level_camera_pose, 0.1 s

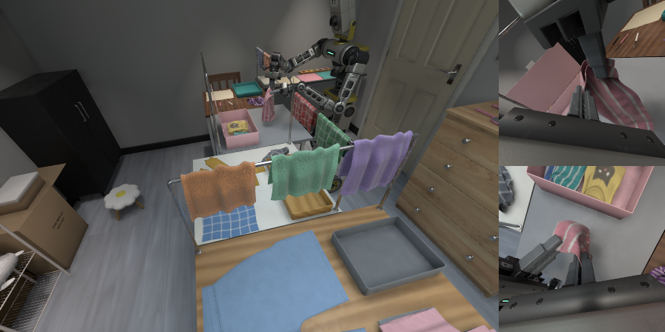R 121 540 1519, -20 96 -21, -73 0 69, 2. L 125 547 1466, -94 24 24, 33 77 54, 2. Base. Camera 1583, -4 64 77, 100 6 0
R530635630480596479427500569002 L531637617406524524533577554002 B500500500

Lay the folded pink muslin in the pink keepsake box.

R530635630480596479426500567003 L531637616406525525535577553003
